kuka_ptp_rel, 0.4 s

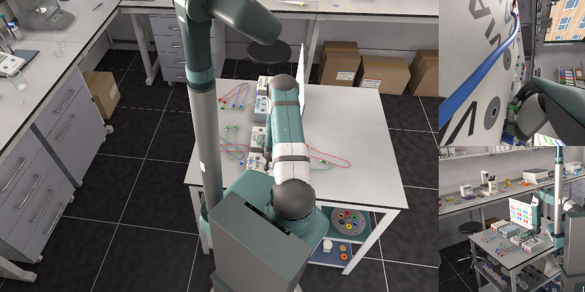R joints -40 68 113 -58 -59, 492 333 43, 72 -7 -69, 12 99 3, 2, tips 18 35 104, 18 61 106, 7 43 70. Torso joints 822. Base. Camera -366 -159 1173, 46 45 -76, 66 -75 -5

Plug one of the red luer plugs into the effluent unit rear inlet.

PTP_REL {A1 -1.34, A2 -3.62, A3 4.53, A4 -0.91, A5 0.08}
GRIP(33.8)
SET_thumb({thumb_x -3.2, thumb_y -21.5, thumb_z 5.9})
SET_index({index_x -3.2, index_y 20.4, index_z 5.6})
SET_middle({middle_x 0.5, middle_y -0.6, middle_z 3.3})
